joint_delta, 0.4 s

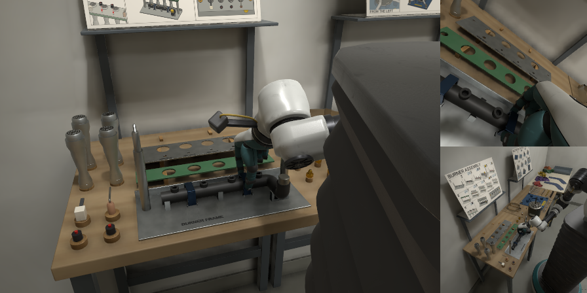R joints -32 22 108 -21 -65 89, 235 -418 36, 6 0 -100, 40 -92 2, 18, tips 15 24 124, 16 67 125, 7 45 63, -10 43 56, -22 41 51. Torso joints 462. Base. Camera 188 160 393, 15 -89 -44, -99 -16 -2

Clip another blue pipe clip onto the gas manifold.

R503498490498508501485t503522494i503478493m500500500r500499500l501499501 B500500500
